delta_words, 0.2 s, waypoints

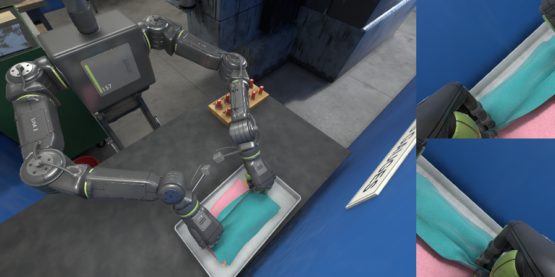R 4 660 100, 6 99 -8, 73 -10 -67, 1, tips 16 28 124, 21 43 123, 4 45 124, -12 47 122, -27 49 110. L 150 658 229, 6 99 -10, -54 12 83, 1, tips 15 -28 124, 20 -43 123, 4 -44 124, -12 -47 122, -28 -49 109. Base. Camera 705, -1 83 56, 100 1 0

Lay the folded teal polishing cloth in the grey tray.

R left 5 down 4 away 4 tipaway 0 close 1t501514496i499495498m500498498r500500500l500501500 L left 2 down 3 away 4 tipaway 1 close 1t501485496i500505498m500502499r500500500l500499500 B500500500
